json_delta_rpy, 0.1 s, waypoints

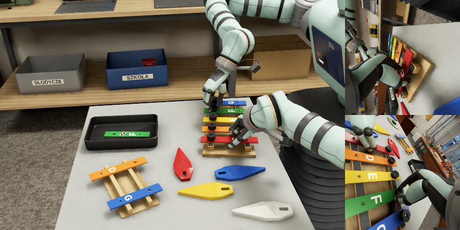R 481 25 846, 0 0 -100, 88 48 0, 9, tips 11 23 104, 14 52 104, 6 38 53. L 464 176 825, 53 -9 -85, 16 99 0, 4, tips 13 -27 104, 13 -49 105, 5 -37 56. Camera 669 954 1395, -6 -85 -52, -100 9 -4

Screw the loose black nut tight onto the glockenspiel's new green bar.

{"right": {"position": {"x": 0.0, "y": 1.5, "z": -1.7}, "rotation": {"roll": -0.1, "pitch": 0.0, "yaw": -0.1}, "grip": 0.00, "thumb": {"thumb_x": 2.9, "thumb_y": 11.1, "thumb_z": -2.1}, "index": {"index_x": 0.7, "index_y": -5.8, "index_z": -1.6}, "middle": {"middle_x": 0.0, "middle_y": 0.2, "middle_z": -0.3}}, "left": {"position": {"x": 0.0, "y": 0.0, "z": 0.9}, "rotation": {"roll": 0.1, "pitch": -0.1, "yaw": -0.7}, "grip": 0.00, "thumb": {"thumb_x": -0.5, "thumb_y": -7.0, "thumb_z": -2.5}, "index": {"index_x": 0.5, "index_y": 3.9, "index_z": -1.4}, "middle": {"middle_x": 0.0, "middle_y": 0.0, "middle_z": 0.6}}}
